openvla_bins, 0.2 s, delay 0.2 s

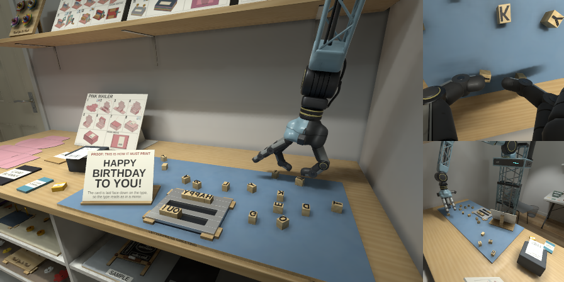R 266 96 683, -8 92 38, -84 -27 48, 26, tips 0 -26 157, 30 125 157, 0 23 160, -30 125 157. Camera 374, -3 -95 -31

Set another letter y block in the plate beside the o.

129 128 128 128 129 128 43 128 128 128 128 128 128 128 128 128 128 128 128
